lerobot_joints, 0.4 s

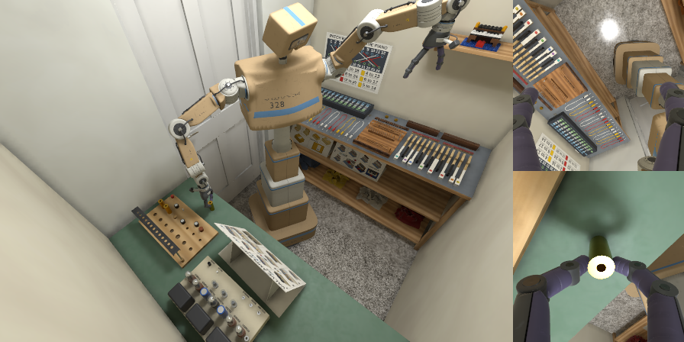R joints 61 71 -122 86 -30 -6 -50, 214 -527 64, 0 0 -100, -91 43 0, 19, tips 0 -16 145, 0 20 146. L joints 148 2 147 44 -44 113 -162, 388 436 722, 0 0 -100, 0 -100 0, 126, tips 0 75 146, 0 -74 147. Torso joints 701. Base. Camera 1093 -437 1227, -65 15 -74, 30 95 -7
{"right_j1.pos": 61.0, "right_j2.pos": 71.2, "right_j3.pos": -122.0, "right_j4.pos": 86.4, "right_j5.pos": -30.1, "right_j6.pos": -5.8, "right_j7.pos": -50.1, "right_grip.pos": 15, "right_thumb_x.pos": 0.0, "right_thumb_y.pos": -15.6, "right_thumb_z.pos": 144.7, "right_index_x.pos": 0.0, "right_index_y.pos": 20.1, "right_index_z.pos": 145.8, "left_j1.pos": 148.0, "left_j2.pos": 1.8, "left_j3.pos": 146.5, "left_j4.pos": 44.4, "left_j5.pos": -44.1, "left_j6.pos": 113.0, "left_j7.pos": -161.7, "left_grip.pos": 100, "left_thumb_x.pos": 0.0, "left_thumb_y.pos": 74.6, "left_thumb_z.pos": 146.0, "left_index_x.pos": 0.0, "left_index_y.pos": -74.1, "left_index_z.pos": 146.5, "t1.pos": 700.7, "forward.pos": 0.0, "left.pos": 0.0, "turn_left.pos": 0.0}

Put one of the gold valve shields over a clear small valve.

{"right_j1.pos": 63.6, "right_j2.pos": 73.8, "right_j3.pos": -121.3, "right_j4.pos": 89.6, "right_j5.pos": -33.2, "right_j6.pos": -6.7, "right_j7.pos": -50.5, "right_grip.pos": 3, "right_thumb_x.pos": 0.0, "right_thumb_y.pos": 19.5, "right_thumb_z.pos": 122.3, "right_index_x.pos": 0.0, "right_index_y.pos": -32.1, "right_index_z.pos": 108.0, "left_j1.pos": 148.0, "left_j2.pos": 1.8, "left_j3.pos": 146.5, "left_j4.pos": 44.5, "left_j5.pos": -44.1, "left_j6.pos": 113.0, "left_j7.pos": -161.7, "left_grip.pos": 100, "left_thumb_x.pos": 0.0, "left_thumb_y.pos": 74.6, "left_thumb_z.pos": 146.0, "left_index_x.pos": 0.0, "left_index_y.pos": -74.1, "left_index_z.pos": 146.5, "t1.pos": 700.7, "forward.pos": -0.1, "left.pos": 0.0, "turn_left.pos": 0.0}
